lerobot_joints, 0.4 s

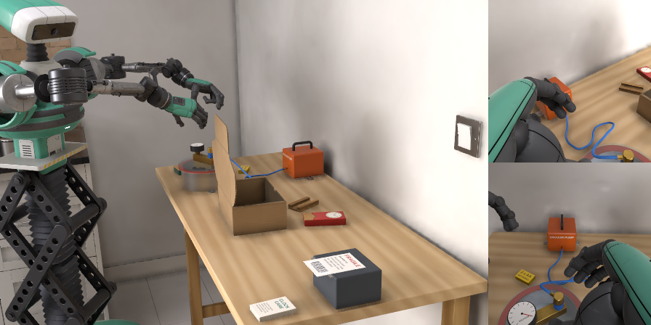R joints 101 19 -102 105 -132 41 -72, 449 179 242, -4 58 -81, 96 24 13, 54, tips 15 13 124, 21 81 125, 4 82 125, -13 82 121, -27 82 109. L joints 108 102 -106 127 71 -35 58, 460 317 263, 32 -48 -82, -94 -27 -21, 59, tips 15 -10 124, 23 -84 125, 6 -84 125, -10 -40 66, -21 -39 59. Torso joints 356. Base. Camera 1157 -1575 659, -28 92 -29, 96 28 -4
{"right_j1.pos": 101.3, "right_j2.pos": 19.0, "right_j3.pos": -102.5, "right_j4.pos": 105.4, "right_j5.pos": -132.2, "right_j6.pos": 40.9, "right_j7.pos": -72.2, "right_grip.pos": 56, "right_thumb_x.pos": 14.7, "right_thumb_y.pos": 12.7, "right_thumb_z.pos": 124.2, "right_index_x.pos": 21.2, "right_index_y.pos": 81.1, "right_index_z.pos": 125.2, "right_middle_x.pos": 3.9, "right_middle_y.pos": 81.7, "right_middle_z.pos": 125.3, "right_ring_x.pos": -12.7, "right_ring_y.pos": 82.0, "right_ring_z.pos": 121.4, "right_little_x.pos": -27.1, "right_little_y.pos": 82.1, "right_little_z.pos": 108.9, "left_j1.pos": 107.9, "left_j2.pos": 101.6, "left_j3.pos": -105.9, "left_j4.pos": 127.3, "left_j5.pos": 71.3, "left_j6.pos": -35.4, "left_j7.pos": 58.2, "left_grip.pos": 61, "left_thumb_x.pos": 15.4, "left_thumb_y.pos": -9.7, "left_thumb_z.pos": 124.2, "left_index_x.pos": 23.4, "left_index_y.pos": -83.5, "left_index_z.pos": 125.4, "left_middle_x.pos": 6.4, "left_middle_y.pos": -83.8, "left_middle_z.pos": 125.2, "left_ring_x.pos": -10.1, "left_ring_y.pos": -40.0, "left_ring_z.pos": 65.9, "left_little_x.pos": -21.3, "left_little_y.pos": -38.7, "left_little_z.pos": 59.5, "t1.pos": 356.0, "forward.pos": 0.0, "left.pos": 0.0, "turn_left.pos": 0.0}

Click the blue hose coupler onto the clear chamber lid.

{"right_j1.pos": 102.1, "right_j2.pos": 22.5, "right_j3.pos": -102.1, "right_j4.pos": 110.8, "right_j5.pos": -132.5, "right_j6.pos": 42.5, "right_j7.pos": -71.2, "right_grip.pos": 57, "right_thumb_x.pos": 14.8, "right_thumb_y.pos": 12.1, "right_thumb_z.pos": 124.2, "right_index_x.pos": 21.2, "right_index_y.pos": 81.4, "right_index_z.pos": 125.2, "right_middle_x.pos": 3.9, "right_middle_y.pos": 82.3, "right_middle_z.pos": 125.2, "right_ring_x.pos": -12.7, "right_ring_y.pos": 82.4, "right_ring_z.pos": 121.4, "right_little_x.pos": -27.7, "right_little_y.pos": 83.7, "right_little_z.pos": 108.9, "left_j1.pos": 107.9, "left_j2.pos": 101.6, "left_j3.pos": -105.9, "left_j4.pos": 127.3, "left_j5.pos": 71.2, "left_j6.pos": -35.5, "left_j7.pos": 58.2, "left_grip.pos": 62, "left_thumb_x.pos": 15.3, "left_thumb_y.pos": -9.9, "left_thumb_z.pos": 124.2, "left_index_x.pos": 23.4, "left_index_y.pos": -84.2, "left_index_z.pos": 125.4, "left_middle_x.pos": 6.4, "left_middle_y.pos": -83.9, "left_middle_z.pos": 125.2, "left_ring_x.pos": -10.2, "left_ring_y.pos": -40.0, "left_ring_z.pos": 65.6, "left_little_x.pos": -20.8, "left_little_y.pos": -38.5, "left_little_z.pos": 59.7, "t1.pos": 356.0, "forward.pos": 0.0, "left.pos": 0.0, "turn_left.pos": 0.0}
